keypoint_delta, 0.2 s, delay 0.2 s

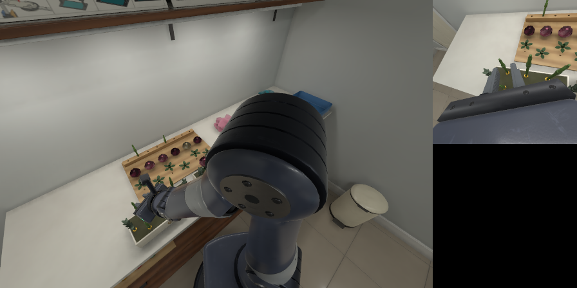R -265 552 243, -70 64 32, 41 0 91, 27. Base. Camera 774, 0 72 69, 100 0 0

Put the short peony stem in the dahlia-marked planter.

R453463571508502519517502514 B500500500
